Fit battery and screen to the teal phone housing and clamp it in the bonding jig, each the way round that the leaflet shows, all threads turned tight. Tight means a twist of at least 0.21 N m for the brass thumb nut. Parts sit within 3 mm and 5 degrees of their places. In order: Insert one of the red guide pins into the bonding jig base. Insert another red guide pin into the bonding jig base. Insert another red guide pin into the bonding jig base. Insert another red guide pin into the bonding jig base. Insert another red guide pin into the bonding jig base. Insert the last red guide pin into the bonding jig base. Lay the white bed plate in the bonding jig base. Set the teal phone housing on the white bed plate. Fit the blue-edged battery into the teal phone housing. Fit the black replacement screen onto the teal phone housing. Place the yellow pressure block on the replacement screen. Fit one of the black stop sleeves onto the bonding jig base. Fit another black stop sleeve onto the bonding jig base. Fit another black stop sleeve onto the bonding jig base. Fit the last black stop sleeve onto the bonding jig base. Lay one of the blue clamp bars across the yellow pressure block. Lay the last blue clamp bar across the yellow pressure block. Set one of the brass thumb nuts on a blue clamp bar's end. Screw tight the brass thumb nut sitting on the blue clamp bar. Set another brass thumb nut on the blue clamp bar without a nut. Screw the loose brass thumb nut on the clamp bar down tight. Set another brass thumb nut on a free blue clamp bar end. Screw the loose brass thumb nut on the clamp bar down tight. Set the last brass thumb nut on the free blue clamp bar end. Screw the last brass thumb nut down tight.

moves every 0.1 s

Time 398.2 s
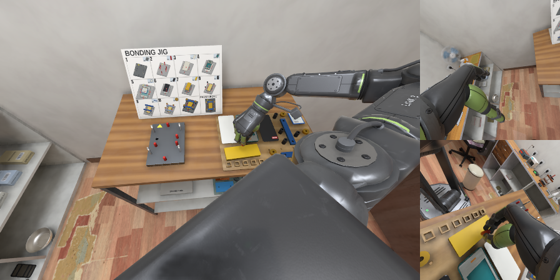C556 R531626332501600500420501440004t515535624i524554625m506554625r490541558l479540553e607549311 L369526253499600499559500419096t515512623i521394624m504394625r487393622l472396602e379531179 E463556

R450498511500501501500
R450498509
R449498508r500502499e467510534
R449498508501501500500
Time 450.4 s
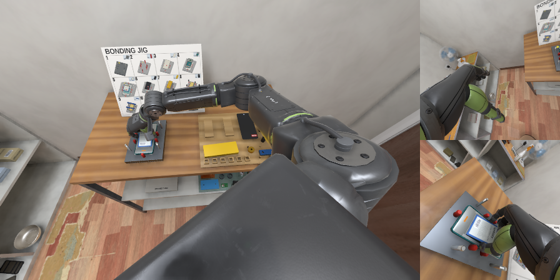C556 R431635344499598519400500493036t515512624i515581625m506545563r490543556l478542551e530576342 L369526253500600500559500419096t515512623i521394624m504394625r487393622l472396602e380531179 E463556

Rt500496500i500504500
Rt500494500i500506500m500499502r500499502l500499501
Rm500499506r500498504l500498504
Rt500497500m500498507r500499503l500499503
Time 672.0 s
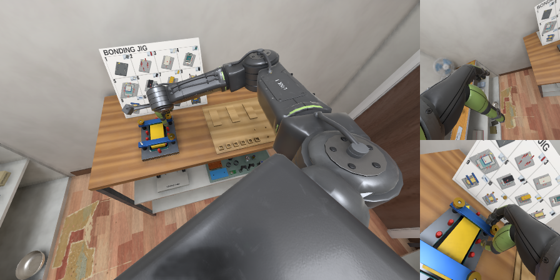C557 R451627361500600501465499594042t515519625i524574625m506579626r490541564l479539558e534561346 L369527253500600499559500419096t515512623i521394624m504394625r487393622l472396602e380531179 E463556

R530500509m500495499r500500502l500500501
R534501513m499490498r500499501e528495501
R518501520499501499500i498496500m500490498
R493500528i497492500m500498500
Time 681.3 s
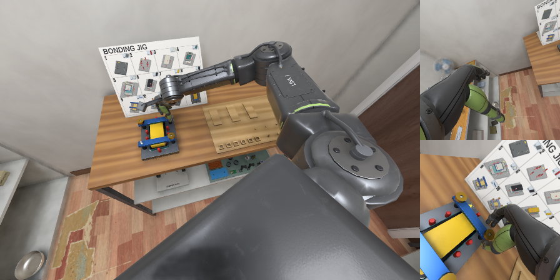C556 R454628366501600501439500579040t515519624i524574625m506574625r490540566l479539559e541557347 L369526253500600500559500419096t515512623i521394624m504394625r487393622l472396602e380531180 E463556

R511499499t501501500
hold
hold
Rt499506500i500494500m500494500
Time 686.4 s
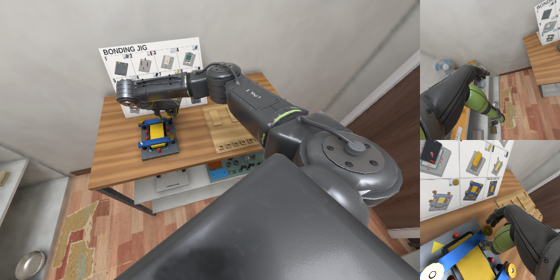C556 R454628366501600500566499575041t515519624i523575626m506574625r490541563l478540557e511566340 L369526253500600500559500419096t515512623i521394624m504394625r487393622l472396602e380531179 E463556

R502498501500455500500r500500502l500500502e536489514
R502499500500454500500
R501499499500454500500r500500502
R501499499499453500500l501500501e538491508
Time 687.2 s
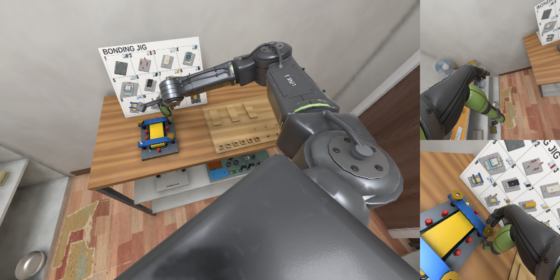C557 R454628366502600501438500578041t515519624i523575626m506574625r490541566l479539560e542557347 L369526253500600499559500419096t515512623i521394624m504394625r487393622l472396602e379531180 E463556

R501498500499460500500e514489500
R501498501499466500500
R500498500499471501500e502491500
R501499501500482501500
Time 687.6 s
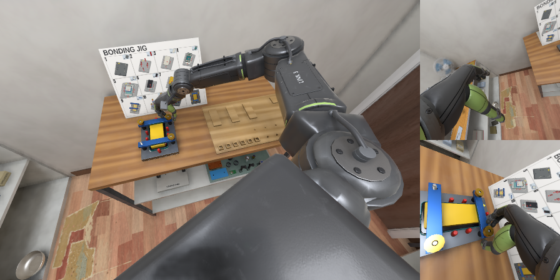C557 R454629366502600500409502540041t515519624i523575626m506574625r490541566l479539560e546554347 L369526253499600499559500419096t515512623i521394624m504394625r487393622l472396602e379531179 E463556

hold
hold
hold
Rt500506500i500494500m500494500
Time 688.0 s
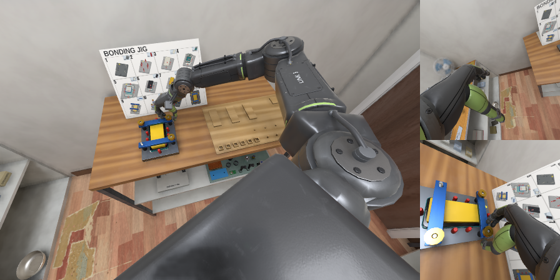C557 R454629366501600500405501531040t515519624i523575626m506574625r490541566l479539560e547554347 L369527253500600499559500419096t515512623i521394624m504394625r487393622l472396602e379532179 E463556

Rt500512500i500488500m500488500
Ri500488500m500488500
Rt500510500i500489500m500490500
Rt501502499i500497499m500497498
Rt502515495i499492497m500492496r500500497l500500498
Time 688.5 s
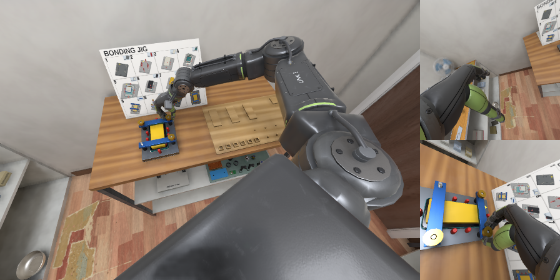C557 R454629366501600500405501531022t515527625i524564626m506565626r490541566l479539560e547554347 L369527253500600499559500419096t515512623i521394624m504394625r487393622l472396602e379532179 E463556

Rt503527489i498487494m499487493
Rt503530488i497485494m499485493l501500497
R502499499500501500500t502527490m499485494r500500497l501500497
R501499499500510500500t501520494i498488497m500488496
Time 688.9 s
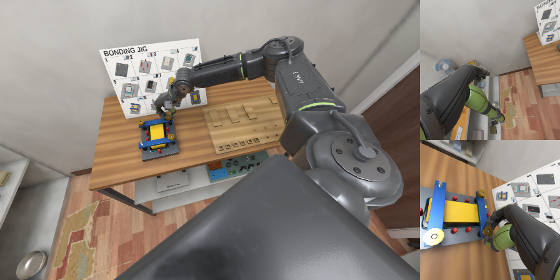C557 R454629366501600500405501531020t515530624i523564625m506565625r490540563l479539557e547554347 L369527253500600499559500419096t515512623i521394624m504394625r487393622l472396602e379532178 E463556

R501499499500519500500t501521493i499487496m500487495r500500497l500500498
R502499499501522500500t502520493m500488495r500500497l500500498
R502499500501523500500t504522492i498488496m499487494l500500498
R501499500500524501500t506524491i497487496m499485494r499500497l500501498
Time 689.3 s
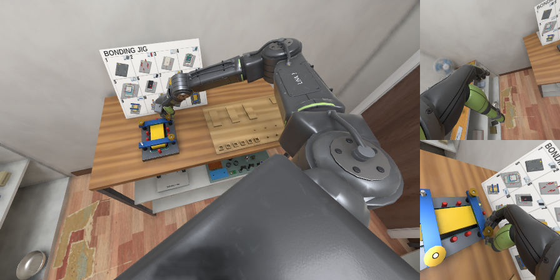C557 R454629366501600501419501558019t511530623i525563625m506565625r491540560l479540554e546556347 L369527253500600500559500419096t515512623i521394624m504394625r487393622l472396602e380532179 E463556

R502499500500524501500t508527490i496486495m499483493l500501498
R502498501500524500500t510529489i496485495r500501498l500501498
R502499501500523500500t512528489m500482492e485502500
R503499501500518500500l500501499
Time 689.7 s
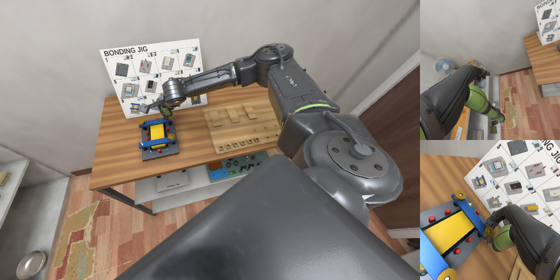C556 R454629366500600500440500580018t508531623i524562625m506565626r490541557l479541552e542558347 L369527253500600500559500419096t515512623i521394624m504394625r487393622l472396602e380532179 E463556

R503499501500512499500t514529488r499501499l500501499
R503499500500509499500
R502499500500498501500t516529488r499501499
hold
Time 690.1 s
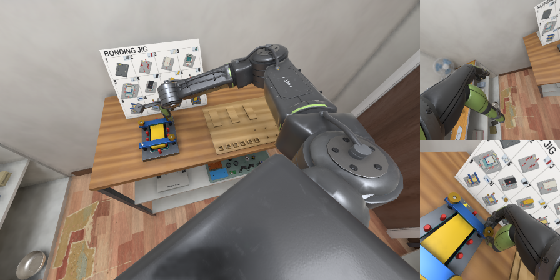C557 R454630366500600501450499587018t508530623i524562625m507565626r490542556l478542551e540559347 L369528253500600499559500419096t515512623i521394624m504394625r487393622l472396602e380532179 E463556

Rt517530488r500502499
hold
hold
Rt511520493i498490496m498488495
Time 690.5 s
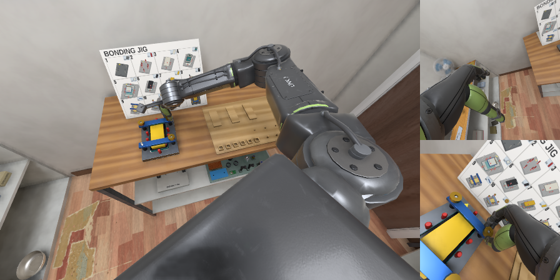C556 R454630366500600501448499585018t510530623i524562625m507565626r490543555l478542551e541559347 L369528253500600500559500419096t515512623i521394624m504394625r487393622l472396602e379532179 E463556

Rt502505499i499498499m500497499r500499500
Rt500499500i500502500m500501500
Rt500497500i500504500m501503500
Rt501494500i500507500m500506500r500500501l500500501
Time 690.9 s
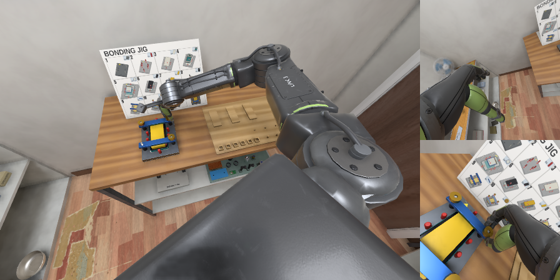C556 R454630366500600501449499586023t509528623i525565625m507567626r490542556l478542551e540559347 L369528253500600500559500419096t515512623i521394624m504394625r487393622l472396602e379532179 E463556

Rt504491500i500510500m500509499r500500503l500498504
Rt505493501i499508500m499505500r500499503l500499503
Rt504496501i499503500r500498507l501498505
R501496499t502500501m499499500r500499504l501500503
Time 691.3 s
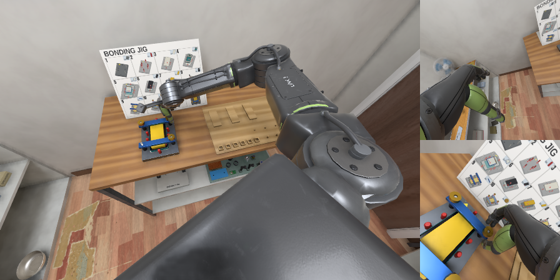C557 R454630366500600500449499586039t513520624i524574625m507574626r490541560l478540554e540559347 L369528253500600500559500419096t515512623i521394624m504394625r487393622l472396602e379532178 E463556

R504486499t501501500r500500504l500500503
R511479500500499500500t501501500r500500502l500500502
R528482502500498500500r500500502
R544490503500496500500r500500502e545491496
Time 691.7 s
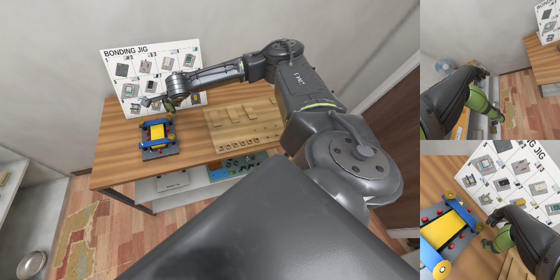C557 R462623366500600501447499585037t515521624i524573625m506573625r490541564l478540558e547556347 L369528253500600500559500419096t515512623i521394624m504394625r487393622l472396602e380532179 E463556

R553495504500495500500r500500502l501500501e552493492
R554499503500494500500e553494488
R554504502499494499500r500499501
R553501503500494500500l500499501
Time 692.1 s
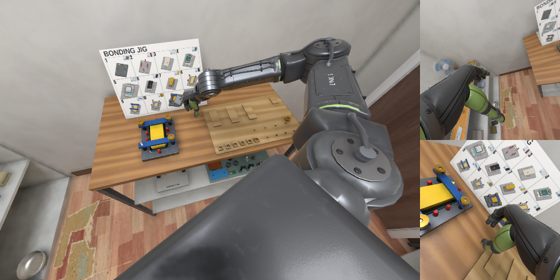C557 R484623368500600501440500580037t515521624i524573625m506573625r490540566l479540559e570553341 L369527253500600500559500419096t515512623i521394624m504394625r487393622l472396602e379532179 E463556

R554503503500494500500
R554503503499494499500
R553503503499494499500
R553503503500494500500
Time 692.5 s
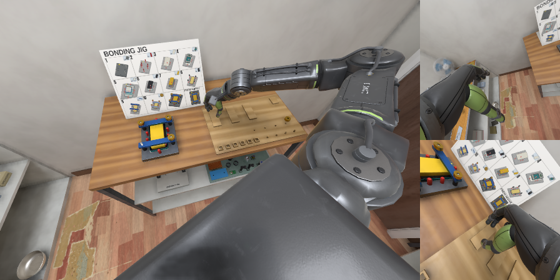C556 R507624369500600500433500574037t515521624i524573625m506573625r490540566l478539560e590553330 L369527253500600500559500419096t515512623i521394624m504394625r487393622l472396602e379532179 E463556

R553503503500494500500
R554503503500494500500
R554503503500494499500
R553503503500494499500
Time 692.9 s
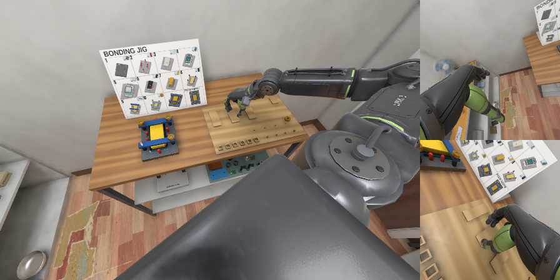C556 R530626370501600500427500568037t515521624i524573625m506573625r490540566l478539560e604552315 L369527253499600499559500419096t515512623i521394624m504394625r487393622l472396602e379532179 E463556

R553502503500494500500e519499470
R553502503500494500500e516501472
R553503502500493499500e512503475
R552502502500493499500e510505478
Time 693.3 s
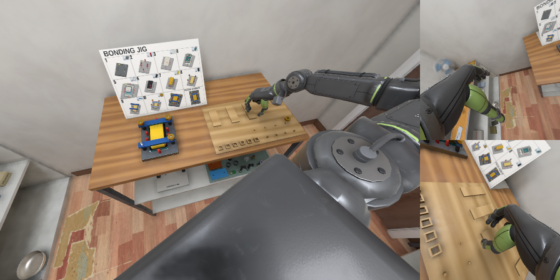C556 R553627371501600500421501561037t515521624i524573625m506573625r490540566l478539560e612552302 L369527253499600500559500419096t515512623i521394624m504394625r487393622l472396602e379532179 E463556

R552502503500494500500
R553503503500494500500
R553503503500493499500
R551504503500493499500
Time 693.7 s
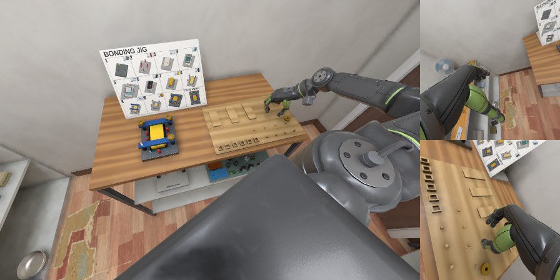C556 R576629373501600500416501554037t515521624i524573625m506573625r490540566l478539560e614555295 L369527253499600499559500419096t515512623i521394624m504394625r487393622l472396602e378532179 E463556

R548505503500494500500
R544506502500495500500
R536508502500496499500
R526509502500497499500
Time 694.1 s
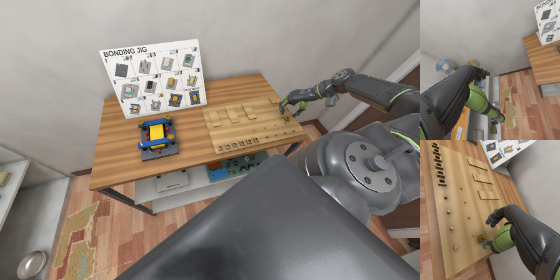C556 R594633374501600500412501548037t515521624i524573625m506573625r490540566l478539560e614557296 L369527253499600500559500419096t515512623i521394624m504394625r487393622l472396602e378532179 E463556

R515510501
R506510500
R501506500
hold
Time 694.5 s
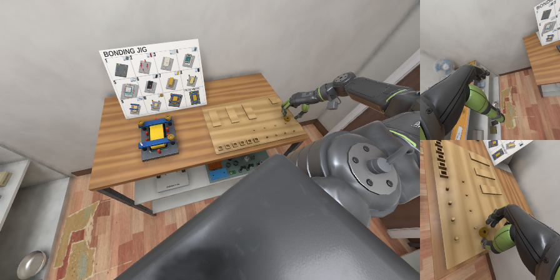C556 R597637374501600499412501548037t515521624i524573625m506573625r490540566l478539560e613558298 L369527253499600499559500419096t515512623i521394624m504394625r487393622l472396602e378532179 E463556

hold
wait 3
R497499499
hold
hold
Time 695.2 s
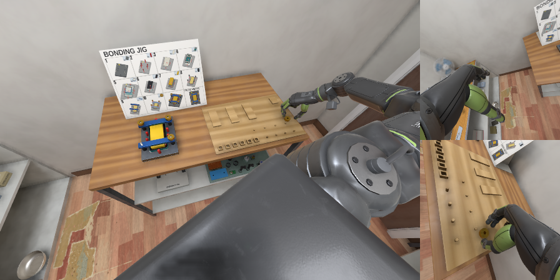C556 R596637374501600499412501548037t515521624i524573625m506573625r490540566l478539560e613558298 L369527253499600499559500419096t515512623i521394624m504394625r487393622l472396602e378532179 E463556

R500500500
R500505501e499506501
R499510502e497506505
R499512501
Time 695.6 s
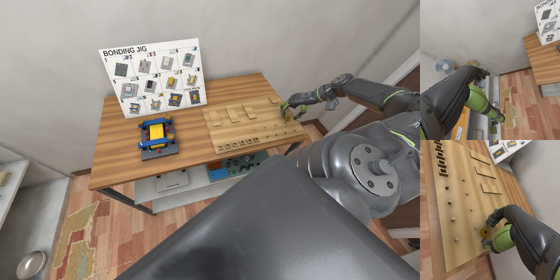C556 R596639374501600499412501548037t515521624i524573625m506573625r490540566l478539560e612560299 L369527253499600499559500419096t515512623i521394624m504394625r487393622l472396602e378532179 E463556

R500510501
R500506500
hold
hold
Rt500505500i500495500m500495500
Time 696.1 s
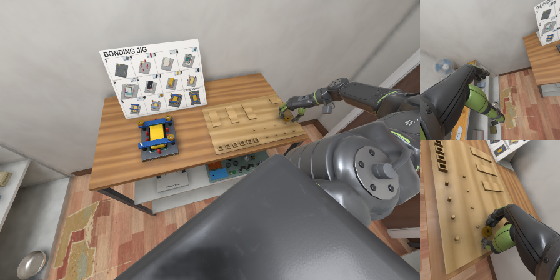C556 R596642374501600499412501548037t515521624i524573625m506573625r490540566l478539560e612560301 L369528253499600499559500419096t515512623i521394624m504394625r487393622l472396602e378532179 E463556

R500499499
Rt500505500i500495500m500495500
Rt500504500i500495500m500495500
Rt500504500i500495500m500495500
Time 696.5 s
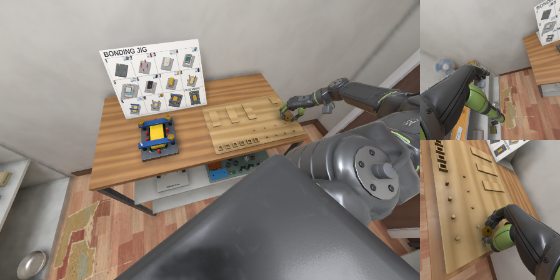C556 R596643374501600499412501548026t515526624i524567625m506567625r490540566l478539560e612560301 L369528253499600499559500419096t515512623i521394624m504394625r487393622l472396602e378532179 E463556

Rt500504500i500495500m500495500
Rt500499500i500500499m500495500
Rt500503499i500498499m500499499
Rt501509498i499496499m500497499r500500499l500501499
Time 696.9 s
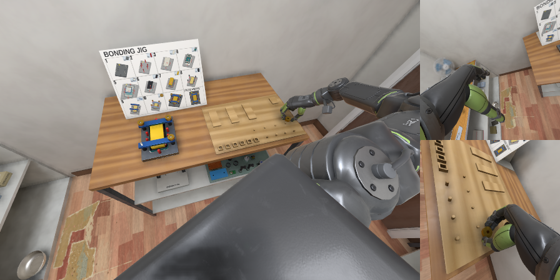C556 R596642374501600499412501548023t515526625i524565625m506563626r490540566l478539560e612560301 L369528253499600499559500419096t515512623i521394624m504394625r487393622l472396602e378532179 E463556

Rt501513497i499494499m500497498r500500497l501500497
R499497499l501501497
R498489499m500495498r500500497
R494480498500499500500r500500497l501501497
